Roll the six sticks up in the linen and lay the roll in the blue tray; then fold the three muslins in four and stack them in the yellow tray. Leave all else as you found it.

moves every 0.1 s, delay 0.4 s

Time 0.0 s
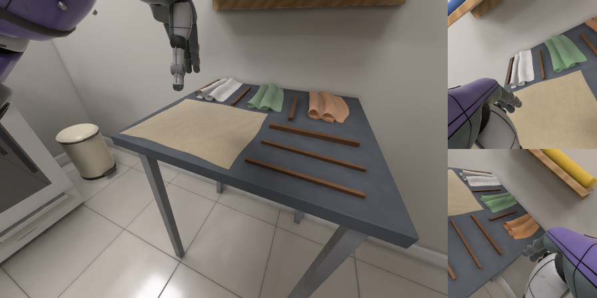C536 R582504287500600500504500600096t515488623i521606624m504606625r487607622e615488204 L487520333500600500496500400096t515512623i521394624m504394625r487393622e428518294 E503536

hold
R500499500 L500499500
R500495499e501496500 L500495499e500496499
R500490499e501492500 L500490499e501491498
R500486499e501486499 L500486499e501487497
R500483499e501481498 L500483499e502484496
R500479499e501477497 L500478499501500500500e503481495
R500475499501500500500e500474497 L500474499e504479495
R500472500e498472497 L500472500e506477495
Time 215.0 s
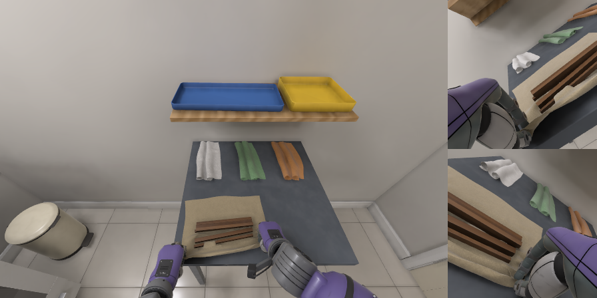C545 R531653298500600500500500600000t515544622i520557625m504558624r487554622e586598221 L467651286500597526500526403000t516456622i521443625m504445624r487448622e411592201 E500545

R500496500
hold
hold
hold
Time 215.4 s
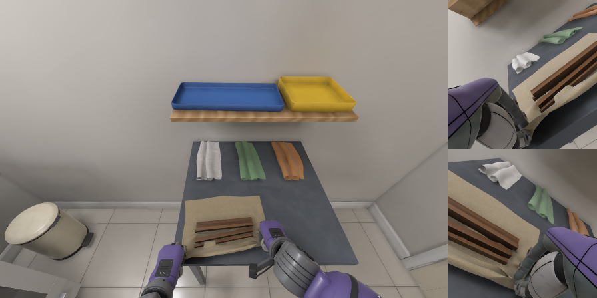C545 R531650297500600500500500600000t515544622i520557625m504558624r487554622e587597221 L467651286500597526500526403000t516456622i521443625m504445624r487448622e411592201 E500545

R500499500 L500498501499500500500
R500498501501500500500 L500495503
R500496502 L500492504499500500500
R500495502501500500500 L500491505498500500500
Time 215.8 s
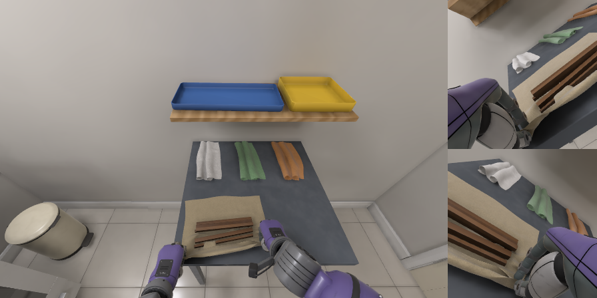C545 R531649297500600500500500600000t515544622i520557625m504558624r487554622e587597221 L467651286500597526500526403000t516456622i521443625m504445624r487448622e411592201 E500545

R501495502502500500500 L500490506e495501510
R501496502502500500500 L500490506498500500500
R501495502502500500500 L499490506497500500500
R500495502502500500500 L499490506
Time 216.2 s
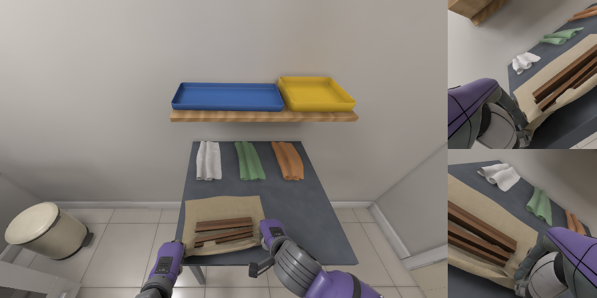C545 R531648298500600501500499600000t515544622i520557625m504558624r487554622e587597221 L467649287500597525500525403000t516456622i521443625m504445624r487448622e411592202 E500545

R500495503502500500500 L500491507498500500500
R500495504 L500492509497500500500
R501495506502500500500 L499493510497500500500
R501495507 L499493510497500500500
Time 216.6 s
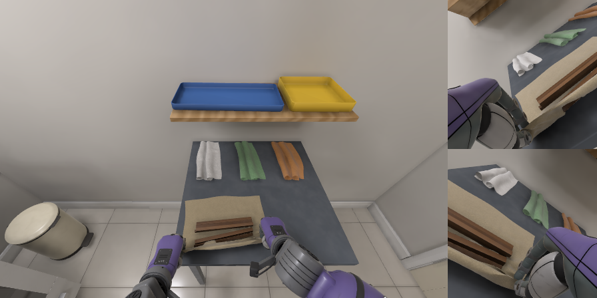C545 R531646299500600504500496600000t515544622i520557625m504558624r487554622e588597221 L467645289500598522500522402000t516456622i521443625m504445624r487448622e409593206 E500545

R501495508502500500500e502499507 L500493509497500500500
R500495508 L500493509
R500496506501500500500 L500494508498500500500i499507497
R500497504 L500496506
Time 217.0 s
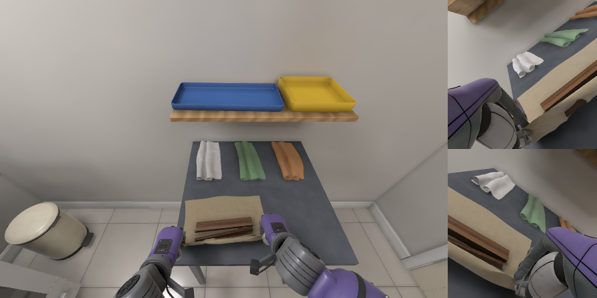C545 R531644300500600506500494600000t515544622i520557625m504558624r487554622e588597221 L466642292500598518500518402000t516456622i521443625m504445624r487448622e409594210 E500545

L500497503
hold
hold
hold
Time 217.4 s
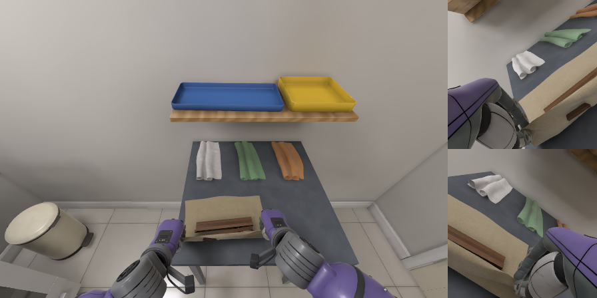C545 R531642303500600508500492600000t515544622i520557625m504558624r487554622e588597224 L466639296500599515500515401000t516456622i521443625m504445624r487448622e409595214 E500545

hold
hold
R500499501 L500499501
R500498502 L500498503
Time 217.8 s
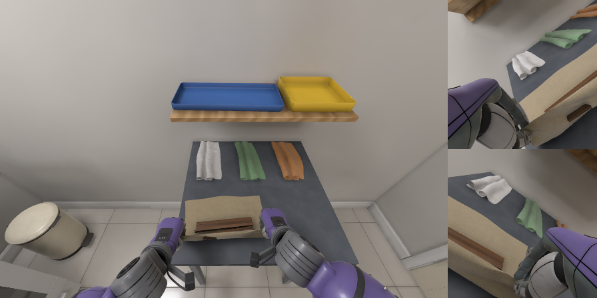C545 R531642304500600509500491600000t515544622i520557625m504558624r487554622e588597224 L467638297500599514500514401000t516456622i520443625m504445624r487448622e409595215 E500545

R500497504501500500500 L500497505
R500496505 L499496506501500500500
R500496505 L499495507
R500496504 L500495507501500500500
R500496504501500500500 L501495507501500500500
R500496505 L500495506
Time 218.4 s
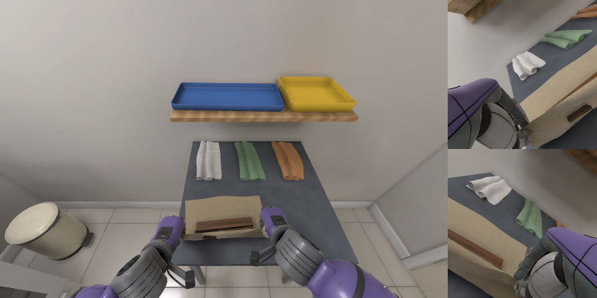C545 R531641305500600509500491600000t515544622i520557625m504558624r487554622e588597225 L467638298500599514500514401000t516456622i520443625m504445624r487448622e409596216 E500545

R500496505 L500495506501500500500
R500496505 L500495507
R500497504 L500496506501500500500
R500497503 L500497504
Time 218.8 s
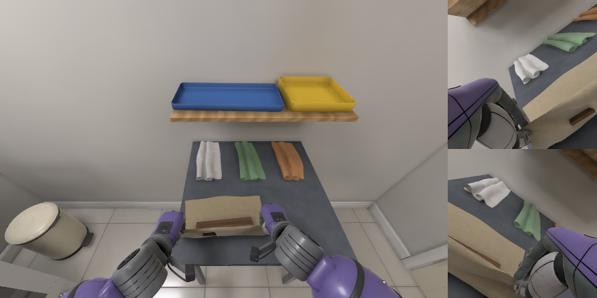C545 R531639307500600510500490600000t515544622i520557625m504558624r487554622e588597226 L466636301500599515500515401000t516456622i520443625m504445624r487448622e410596218 E500545

hold
hold
hold
hold
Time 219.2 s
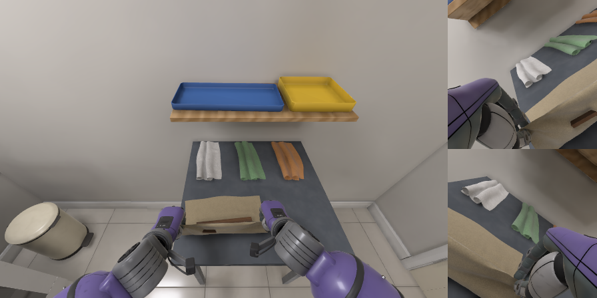C545 R531638309500599510500490599000t515544622i520557625m504558624r487554622e587598228 L466634303500599517500517401000t516456622i520443625m504445624r487448622e410597220 E500545

hold
R501502498501500500500 L500501498501500500500
R501503495 L500503495
R500505492501500500500 L500505492501500500500
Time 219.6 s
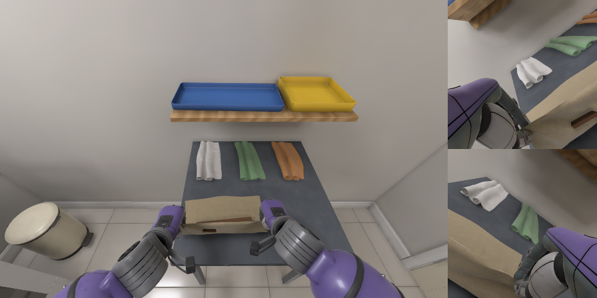C545 R531637309500599510500490599000t515544622i520557625m504558624r487554622e587598228 L466633304500599517500517401000t516456622i520443625m504445624r487448622e410597220 E500545

R500506490502500500500 L500506490501500500500
R500507489 L500506489502500500500
R500507489502500500500 L500507489502500500500
R501507489502500500500 L500507489502500500500e498496490
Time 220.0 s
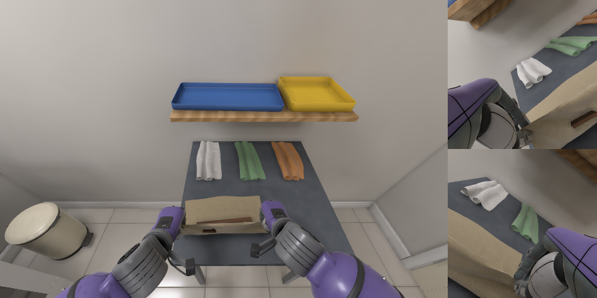C545 R532638308500599511500489599000t515544622i520557625m504558624r487554622e588597227 L467634303500598518500518402000t516456622i520443625m504445624r487448622e410597219 E500545

R501507489502500500500 L500507489502500500500e498496491
R500507489502500500500 L500507490
R500507490 L500508491501500500500
R500507491502500499500 L500509491501500500500
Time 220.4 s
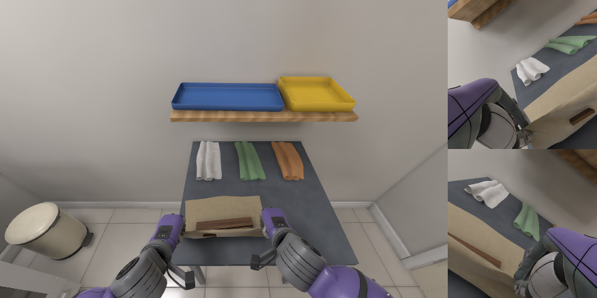C545 R531640305500599513500487599000t515544622i520557625m504558624r487554622e588597222 L467636299500598520500520402000t516456622i520443625m504445624r487448622e410595214 E500545

R500507493 L501510492501500500500
R500507493502500500500 L501510492501500500500
R500507492 L500510492
R500507492502500500500 L500510491501500500500
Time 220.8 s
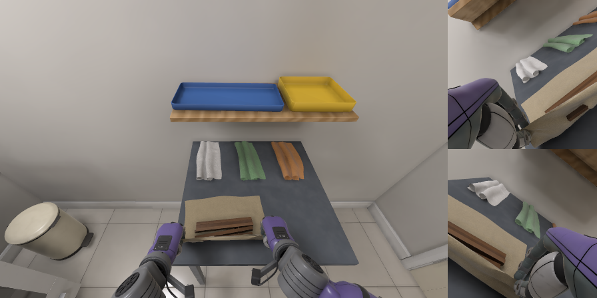C545 R532644300500599516500484599000t515544622i520557625m504558624r487554622e589596217 L467639294500598522500522402000t516456622i520443625m504445624r487448622e409594210 E500545

R500507492502500500500 L500510491
R500507493502500500500e502497494 L500510492501500500500
R500506493502500500500 L500510493501500500500
R501506493502500500500 L501509493501500500500
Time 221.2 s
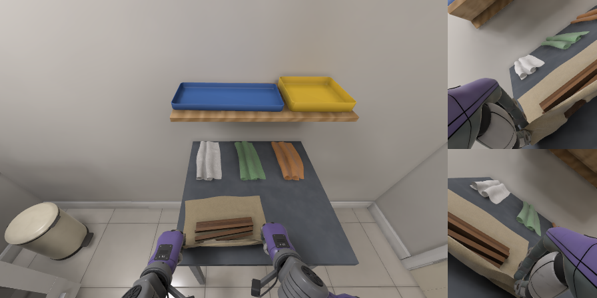C545 R532646297500598519500481598000t515544622i520557625m504558624r487554622e588595213 L467643291500597523500523403000t516456622i520443625m504445624r487448622e410593206 E500545

R500505492 L501507493501500500500
R500503493501500500500 L500504494
R500502493501500500500 L499503495
R500502494 L500503495
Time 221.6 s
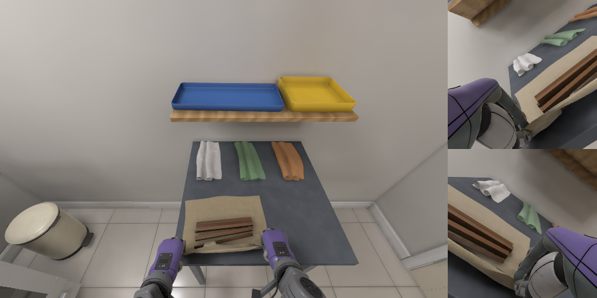C545 R532649294500598522500478598000t515544622i520557625m504558624r487554622e588594210 L467648288500597525500525403000t516456622i520443625m504445624r487448622e411592203 E500545

R500502494501500500500 L500503495501500500500
R500502493 L500502495
R501501493501500500500 L500502495
R500501493 L500502495
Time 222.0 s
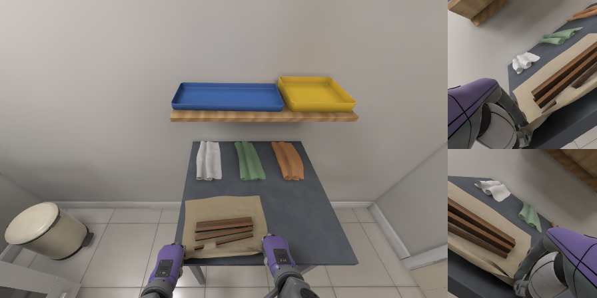C545 R532651291500597523500477597000t515544622i520557625m504558624r487554622e588594207 L467650285500597526500526403000t516456622i520443625m504445624r487448622e411592200 E500545

R500502493501500500500 L500503495e498498499
R500502493 L500503495
R500502493 L499502496501500500500
R500501495501500500500 L500502496
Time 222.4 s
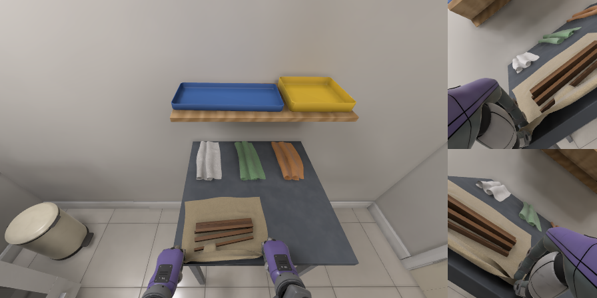C545 R532651288500597525500475597000t515544622i520557625m504558624r487554622e588593204 L467651283500596527500527404000t516456622i520443625m504445624r487448622e412591198 E500545

R500501496
L500501499
hold
hold
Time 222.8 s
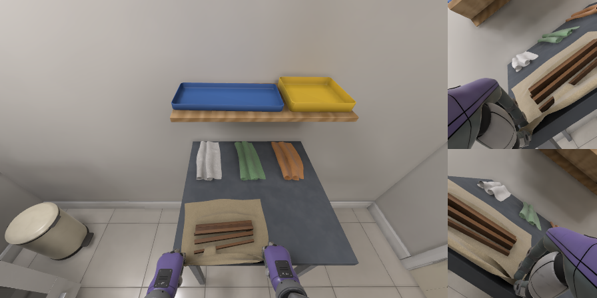C545 R532652285500597525500475597000t515544622i520557625m504558624r487554622e588592202 L467652281500596527500527404000t516456622i520443625m504445624r487448622e411590197 E500545

hold
hold
hold
Rt501506498i500493498
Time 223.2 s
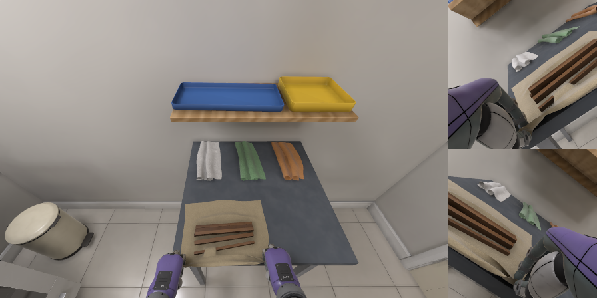C545 R532653284500596526500474596000t515544622i520557625m504558624r487554622e588591201 L467653281500596527500527404000t516456622i520443625m504445624r487448622e412590197 E500545

Rt501500500i500496499m500499501r500502500
Rt500492502i500502500m500503501r500507500
Rt500489502i500504500r500508500
Rt499490502i500505501
Rt500495501r500502500
Rt500496500i500504500m500503500r500503500
hold
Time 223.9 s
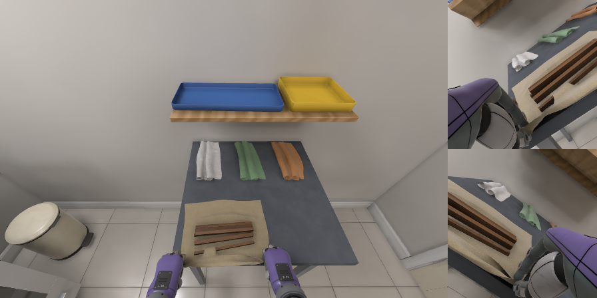C545 R532652284500596526500474596001t516541623i521556625m504558625r487556622e588591201 L467653281500596527500527404000t516456622i520443625m504445624r487448622e412590197 E500545

hold
hold
R500499500t500497500i500503500m500503500r500503500
R500497500499500500500t500497500
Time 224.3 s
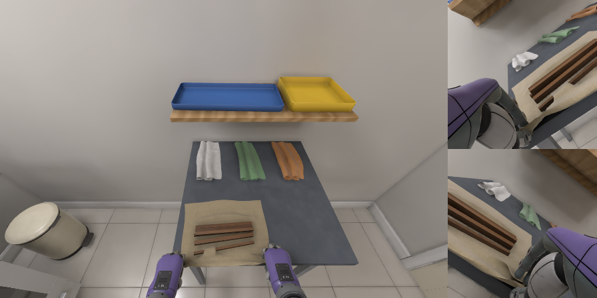C545 R532652284500596526500474596015t515532625i521562626m504561625r487562622e588591201 L467653281500596527500527404000t516456622i520443625m504445624r487448622e411590197 E500545

R499493501497499500500t500495500i500505500m500505500r500505500
R498487503495499500500t500495500i500504500m500505500r500505500
R496482505493498500500t500496500i500504500m500505500r500504500
R495481506493498500500t500495500i500505500m500505500r500505500
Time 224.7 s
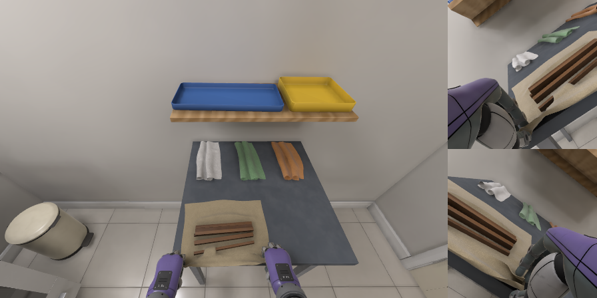C545 R532652284500597526500474597022t515529624i521565625m504565625r487566622e588591201 L467653281500596527500527404000t516456622i520443625m504445624r487448622e411590197 E500545

R491484507492497499500t500496500
R486489509492497499500t500493500i500507500m500506500r500507500
R482493512492496500500t500496500i500504500m500504500r500504500e489515527
R479497514492496500500t500492500i500507500m500508500r500507500e485516529
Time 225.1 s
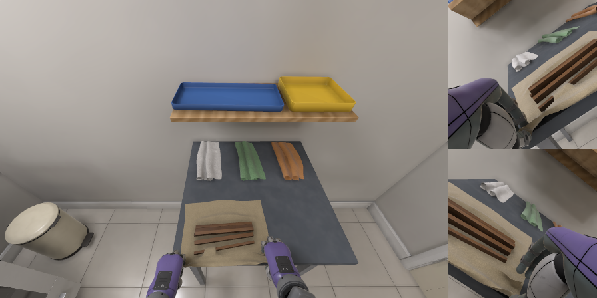C545 R531648285500598520498480598032t515524624i521570625m504570625r487571622e590591204 L467653281500596527500527404000t516456622i520443625m504445624r487448622e412590197 E500545

R481498513493496499500t500496500i500503500m500503500r500503500
R484498510494497500500t500493500i500506500m500506500r500506500 L500499500
R490499506496498500500
R495500503
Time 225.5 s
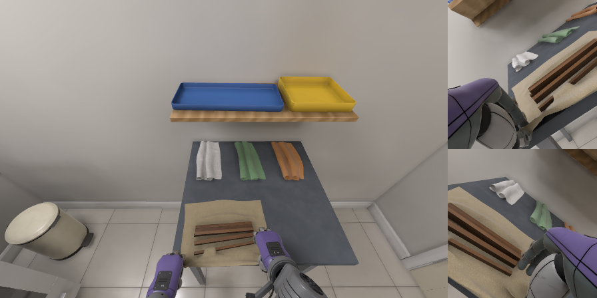C545 R525642289500600508493492599045t515517624i521577625m504577625r487578622e587596213 L467653281500596527500527404000t516456622i520443625m504445624r487448622e412590197 E500545

hold
hold
hold
Ri500501500m500499500
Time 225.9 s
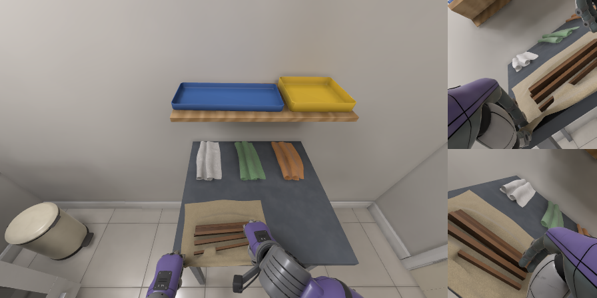C545 R519642292500600500489500599059t515510624i521584625m504584625r487584622e582600221 L467652281500596527500527404000t516456622i520443625m504445624r487448622e412590197 E500545

Rt501495501i499507501m500489497r500494499
Rt501487501i497513501m501468479r501473488
Rt500482499i495517498m502463461r502461469
Rt500485497i496513497m502476458r502466455
Rm501491473r502484460
Rt500496499m500499490
Rm500500496
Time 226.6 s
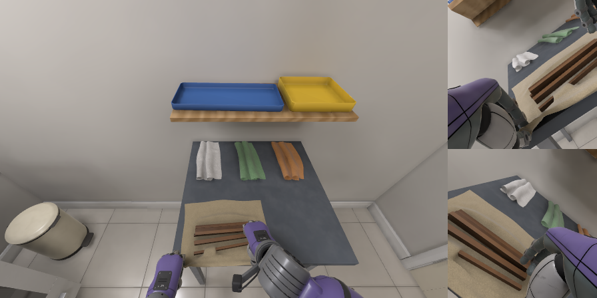C545 R519642292500600500489500599062t515503626i520592627m504568618r488573619e581601221 L467652281500596527500527404000t516456622i520443625m504445624r487448622e411590197 E500545

Rr500500497
hold
hold
hold
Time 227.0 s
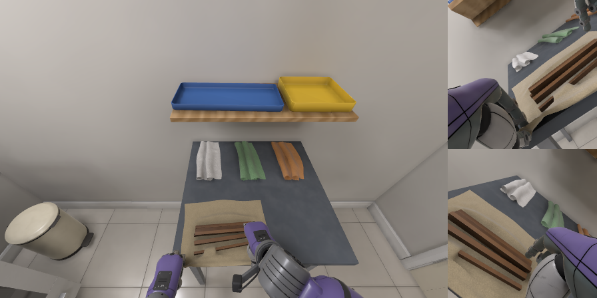C545 R519642292500600500489500599071t515489623i516605624m506544577r490540571e581601221 L467652281500596527500527404000t516456622i520443625m504445624r487448622e411590197 E500545

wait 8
R499500500t500502501i499499501
R497501501t500503501i499496502
R495502501t500502501i499494502
R494503501500499500500t500503501i500494501
R494503502t500505501
R494503502500499500500t500503501i500502500
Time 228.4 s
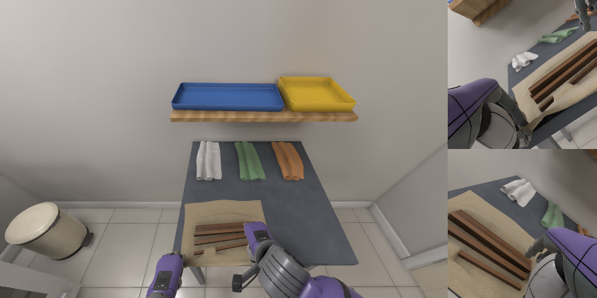C545 R519642292500600500489500599072t515488623i516605624m506544575r490540566e581601221 L467652281500596527500527404000t516456622i520443625m504445624r487448622e411590197 E500545

R494503502t500506501i500499500m500500498r500500498
R494503501500499500500t500503500i500501499m500499500r501500500
R494503501i500499499r500500501
R494503501500499500500t500504499i500497499m500500501r500500501
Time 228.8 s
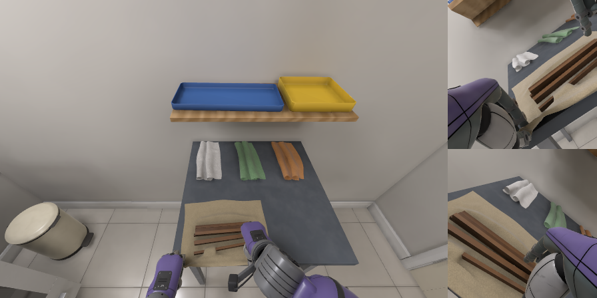C545 R517643293500600500488500599064t515491624i515596626m506544574r490540566e579602222 L467652281500596527500527404000t516456622i520443625m504445624r487448622e411590197 E500545

R494503502t500507499i500496499
R494503502500499500500t500508495i500494498
R494503502t500506495i500495495
R494503501500499500500t500504493i500494492
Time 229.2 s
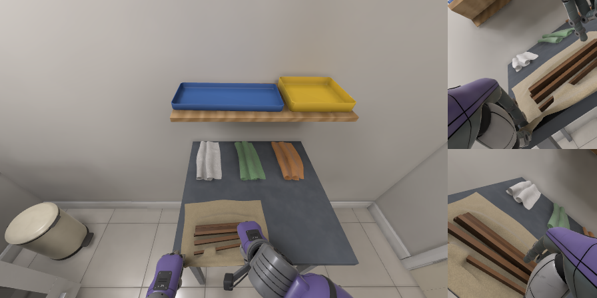C545 R514644294500600500487500599057t515497625i515596626m506543574r490540566e577603223 L467652281500596527500527404000t516456622i520443625m504445624r487448622e411590197 E500545

R494503501t500503494i500496492
R494503502500499501500t500505491i500496493
R494503502t500506491i500496492
R495503501500499500500t500505493i500495493
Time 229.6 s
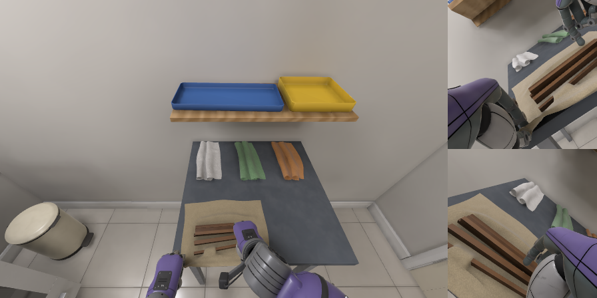C545 R512646294500600500486500599044t515507621i515588623m506544574r490540566e575604224 L467652281500596527500527404000t516456622i520443625m504445624r487448622e411590197 E500545

R495503501t501505496i501496495
R495503502t501505498i501495498
R495504502
R496504501t500505499i500495500
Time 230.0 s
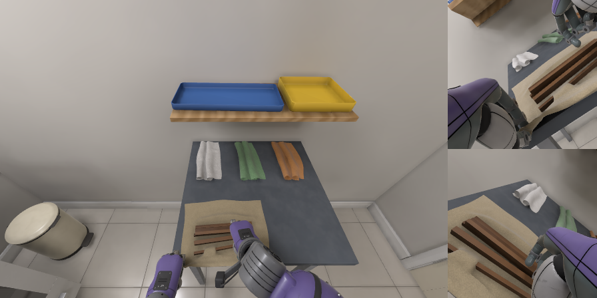C545 R509647295500600500485500599035t516513611i515581612m506544574r490540566e573604225 L467652281500596527500527404000t516456622i520443625m504445624r487448622e411590197 E500545

R496505501i500495500
R496505501i500495500
R496505502i501496500
R497504502t501504500i501495500
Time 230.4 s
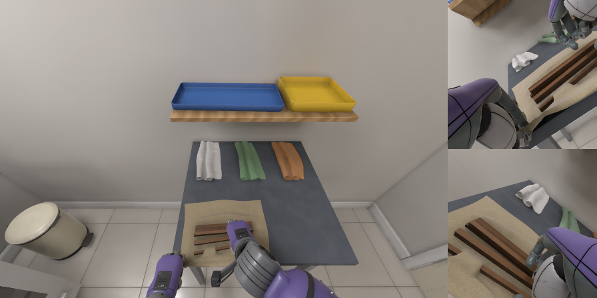C545 R507648296500600500484500599026t517519607i516575608m506544574r490540566e571605225 L467652281500596527500527404000t516456622i520443625m504445624r487448622e411590197 E500545

R497505501t500501501i500498500
R496505501t500501500i500496499m500500498r500500498
R496504501t500502500i500496500m501500500r500500499
R496504502t501504500i501495500r500500501
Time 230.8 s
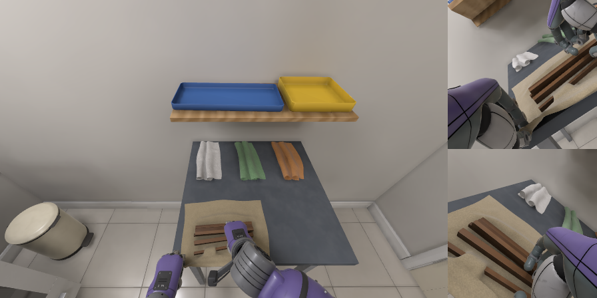C545 R505650296500600500484500599019t516523606i517569608m506544574r490540566e569605226 L467652281500596527500527404000t516456622i520443625m504445624r487448622e411590197 E500545

R497504502t501504500m500500501r500500501
R498503501t500504500i500498500
Rt500503500
Rt500503500
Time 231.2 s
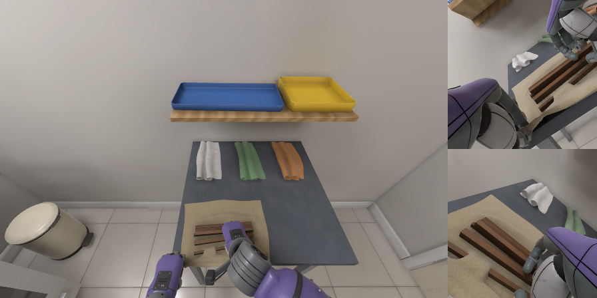C545 R504652297500600500484500599014t517525606i518565607m506544573r490540565e568606226 L467652281500596527500527404000t516456622i520443625m504445624r487448622e411590197 E500545

R500500500t500500499i500498499
Rt501502498i501496498m500500498r500500498
Rt500499500i500499500m500500501r500501500
Rt500502500i500499500m500500499r500500499
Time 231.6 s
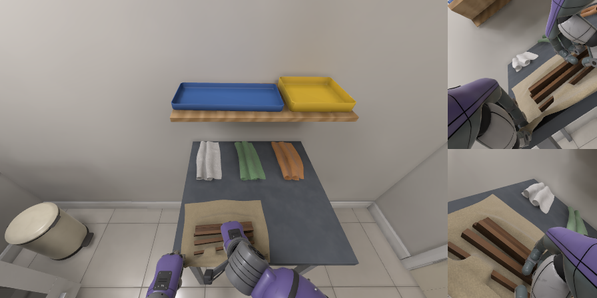C545 R503653297500600500484500599008t517530607i518562608m506544574r490540566e567606226 L467652281500596527500527404000t516456622i520443625m504445624r487448622e411590197 E500545

Rt500501501i500502501m500500501r500500501
R500501499i500501501
R500502498
R500503497
R500504497
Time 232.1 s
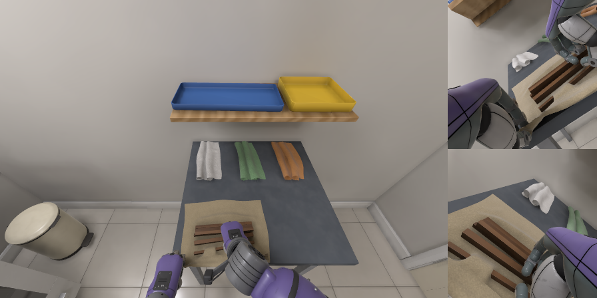C545 R503653297500600500484500599005t518532606i518560607m506543573r490540565e567606227 L467652281500596527500527404000t516456622i520443625m504445624r487448622e411590197 E500545

R501505497
R501505497e504499500
R500504497
R500504498
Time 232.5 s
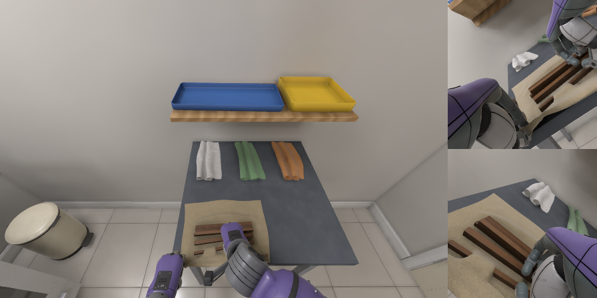C545 R503654296500600500484500599004t518533606i518561608m506543574r490540566e567606226 L467652281500596527500527404000t516456622i520443625m504445624r487448622e411590197 E500545

R500506497
R501506497i499501501
R501507497
R501507498i499503502
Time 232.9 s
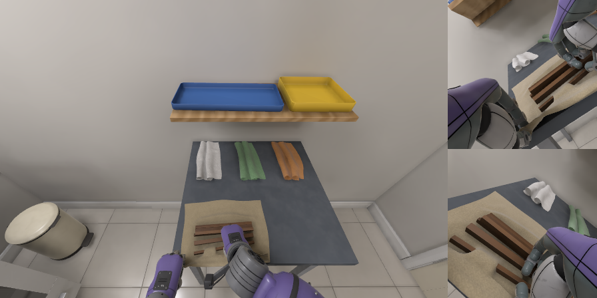C545 R503656296500600500484500599004t518533606i518560607m506543574r490540566e568606226 L467652281500596527500527404000t516456622i520443625m504445624r487448622e411590197 E500545

hold
hold
Ri499501502
hold
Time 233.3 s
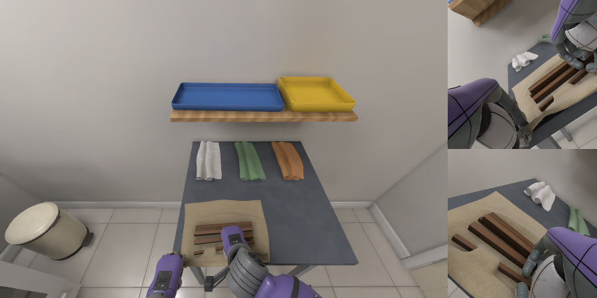C545 R503656295499600501484499599004t518533606i518559606m506543574r490540566e568606225 L467652281500596527500527404000t516456622i520443625m504445624r487448622e411590197 E500545

hold
Ri500499502
hold
Ri500498501
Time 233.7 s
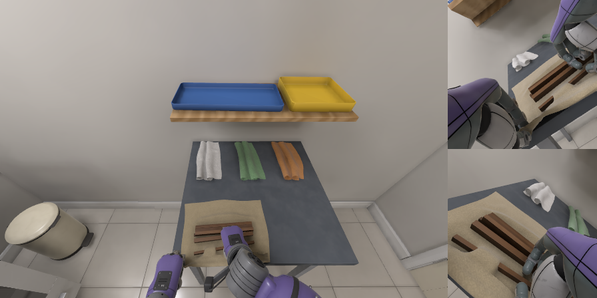C545 R503656295499600502484498599005t518533606i518563607m506543574r490540566e568606225 L467652281500596527500527404000t516456622i520443625m504445624r487448622e411590197 E500545

R501506498
R501504498i500498501
R501501498
R501497499i500498500 L500500500
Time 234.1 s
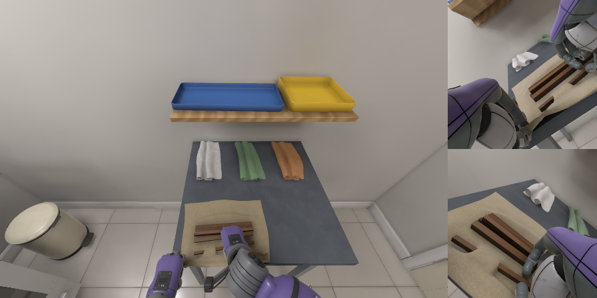C545 R503656295499600502484498599006t518533606i518563609m506543574r490540566e568606225 L467652281500596527500527404000t516456622i520443625m504445624r487448622e411590197 E500545

R501492500t500499500i500500499
R501486501i500501499
R501482501t500496500i500505499
R501480501
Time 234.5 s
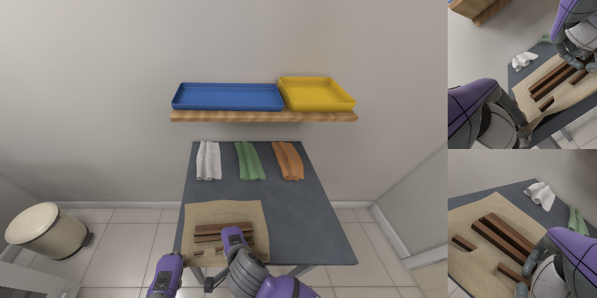C545 R503656295500600501484499599005t518533606i518561609m506543574r490540566e568606225 L467652281500596527500527404000t516456622i520443625m504445624r487448622e411590197 E500545

R501480501t499496500i499504499
R501484501i499502500
R501489500t500498500
hold
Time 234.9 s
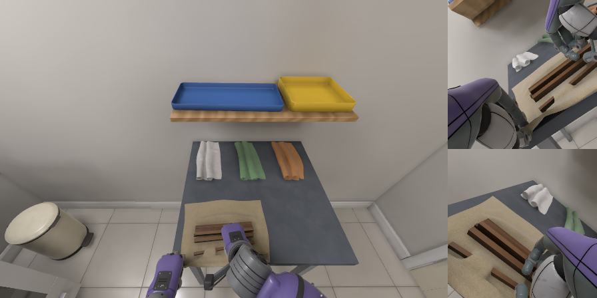C545 R503650295500600500484500599008t518530606i518564608m506543574r490540566e568606225 L467652281500596527500527404000t516456622i520443625m504445624r487448622e411590197 E500545

hold
hold
hold
hold
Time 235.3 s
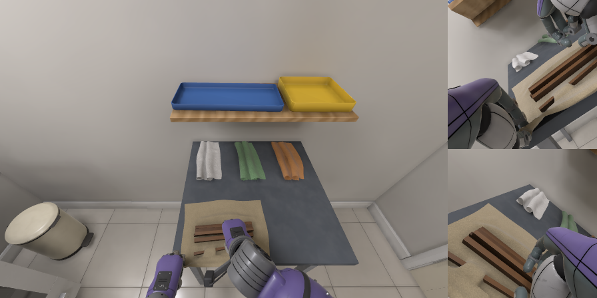C545 R504644295500600500484500599013t517527606i517567608m506543574r490540566e568606226 L467652281500596527500527404000t516456622i520443625m504445624r487448622e411590197 E500545

Rt500498504i499504506m500500504r500500501
Rt500488514i498516515m499504521r500498513
Rt500475517i500530516m498525542r498510539
Rt499468512i502532508m498548543r497547553
Rt500475503i505518501m498556526r496564538
Rt498487499i505507499m500538508r500546515
Rt498494498m500518500r501521499
